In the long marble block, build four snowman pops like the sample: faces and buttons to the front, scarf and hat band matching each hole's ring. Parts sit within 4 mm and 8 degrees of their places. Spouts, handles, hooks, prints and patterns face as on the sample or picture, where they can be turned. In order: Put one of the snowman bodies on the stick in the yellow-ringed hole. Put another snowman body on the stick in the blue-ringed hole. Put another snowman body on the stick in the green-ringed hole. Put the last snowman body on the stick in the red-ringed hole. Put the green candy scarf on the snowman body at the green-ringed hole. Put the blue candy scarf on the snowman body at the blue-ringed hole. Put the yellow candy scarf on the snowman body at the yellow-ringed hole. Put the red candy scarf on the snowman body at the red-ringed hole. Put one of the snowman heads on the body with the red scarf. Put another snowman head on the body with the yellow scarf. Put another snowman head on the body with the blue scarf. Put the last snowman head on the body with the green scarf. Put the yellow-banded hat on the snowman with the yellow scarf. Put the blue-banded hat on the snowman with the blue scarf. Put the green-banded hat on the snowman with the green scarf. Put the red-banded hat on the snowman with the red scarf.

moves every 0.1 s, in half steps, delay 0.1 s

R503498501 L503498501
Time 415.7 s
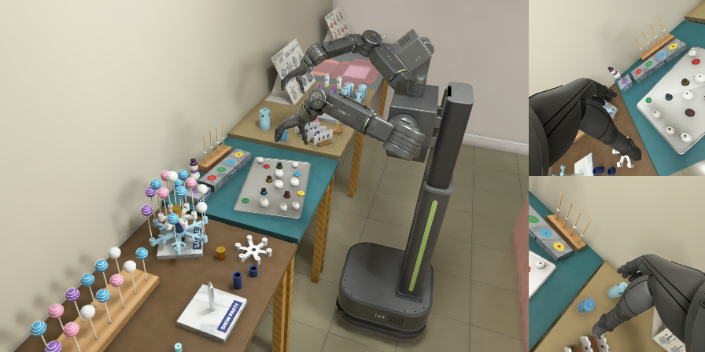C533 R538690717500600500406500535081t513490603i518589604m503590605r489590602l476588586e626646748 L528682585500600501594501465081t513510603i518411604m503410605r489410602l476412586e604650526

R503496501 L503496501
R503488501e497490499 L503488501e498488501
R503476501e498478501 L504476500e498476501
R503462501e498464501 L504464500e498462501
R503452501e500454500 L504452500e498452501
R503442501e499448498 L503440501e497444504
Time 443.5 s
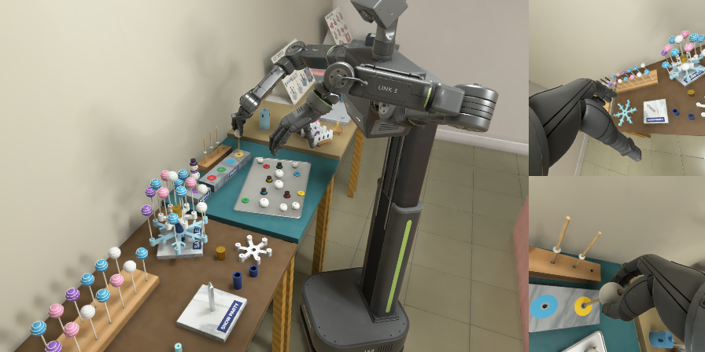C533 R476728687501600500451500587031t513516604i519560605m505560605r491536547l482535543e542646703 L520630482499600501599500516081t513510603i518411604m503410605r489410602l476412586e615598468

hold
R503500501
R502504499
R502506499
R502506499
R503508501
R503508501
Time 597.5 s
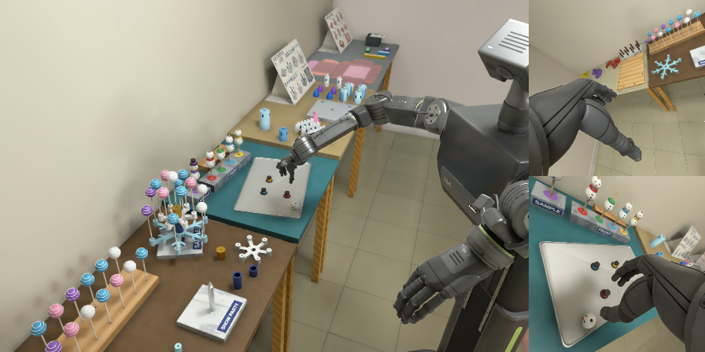C533 R530734593500600500459500591044t512511604i521567605m505568605r492534556l482533550e605655590 L564630362499600501599500516081t513510603i518411604m503410605r489410602l476412586e660599348

R551618490500502500500
R533594493
R516556496
R508526498
hold
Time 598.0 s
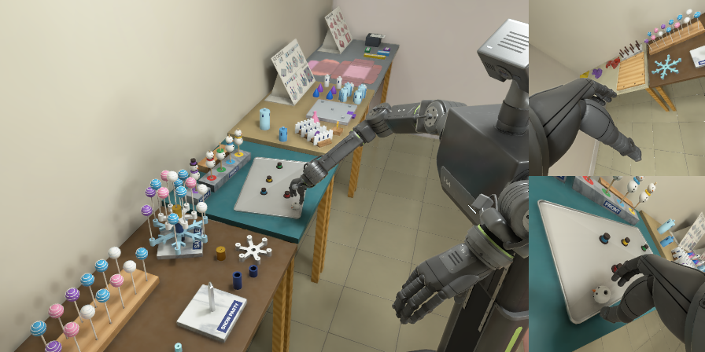C533 R536752592500600500460500591044t512511604i521567605m505568605r492534556l482533550e606664586 L564630362499600501599500516081t513510603i518411604m503410605r489410602l476412586e660599348

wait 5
R500498500
hold
hold
hold
R498512508
R495526516e489514488
R495538516
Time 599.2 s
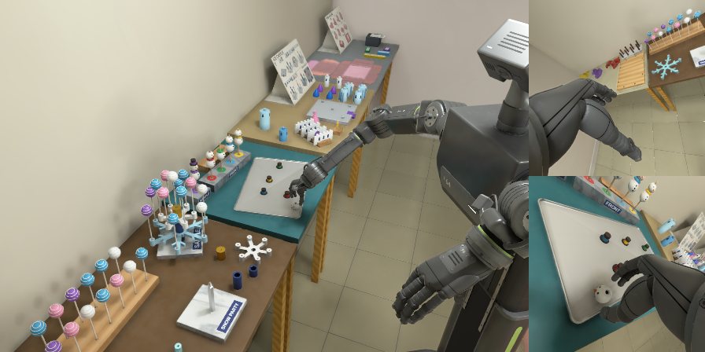C533 R536753593500600500460500592044t512511604i521567605m505568605r492534556l482533550e605666585 L564630362499600501599500516081t513510603i518411604m503410605r489410602l476412586e660599348

R496540514
R499536507
R502530503
R503518501
hold
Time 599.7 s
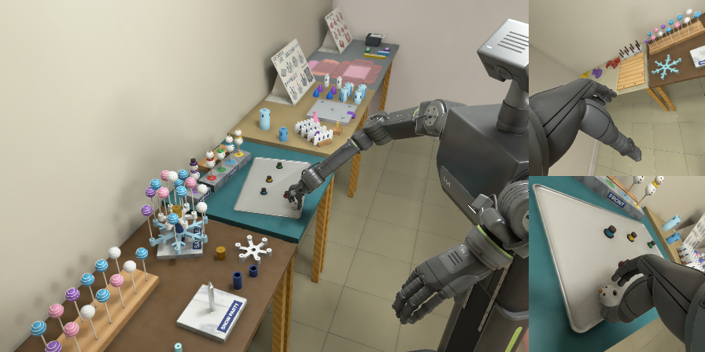C533 R535761595500600500460500591044t512511604i521567605m505568605r492534556l482533550e604671581 L564630362499600501599500516081t513510603i518411604m503410605r489410602l476412586e660599348

hold
hold
Rt500503500i499497500m500497500
Rt500508500i499492500m500492500
Rt500512500i500488500m500488500
Rt500503500i500499500m500499500
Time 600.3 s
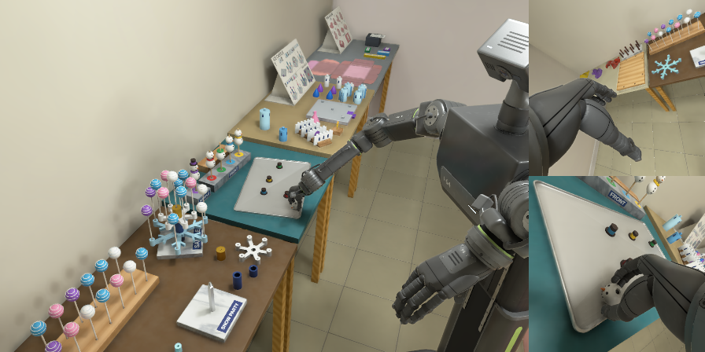C533 R535762595500600500460500591029t512518604i520560605m505560605r492534556l482533550e604671581 L564630362499600501599500516081t513510603i518411604m503410605r489410602l476412586e660599348

Rt501508499i500498500m500497499r500500498l500500499
Rt501515496i499495498m500495497l500500498
R503496501500498500500t501516495i499492498m500492497r500500497l501500498
R502474499500494500500t501516496i499491498m499491497l501500498
R499448498500486500500r500500498l501500498
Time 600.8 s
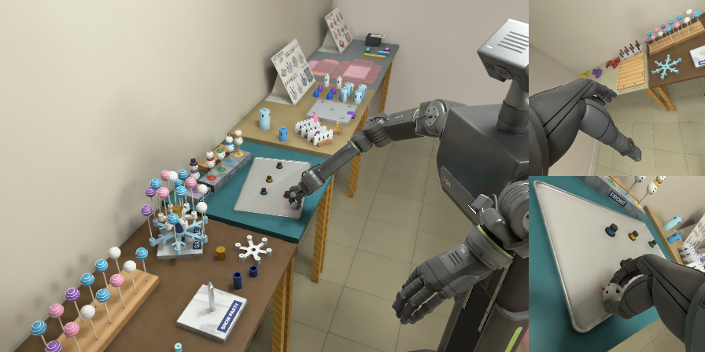C533 R535761595500600500458500591025t513522604i520559605m505560604r492534553l482533548e604670582 L564630362499600501599500516081t513510603i518411604m503410605r489410602l476412586e660599348

R492420490500466500500r500500498l500500498
R483402482500442500500m500492498r500500498l500500498
R475396471498426501500
R471400464498416501500r500500498l500501498
R465408458498412501500
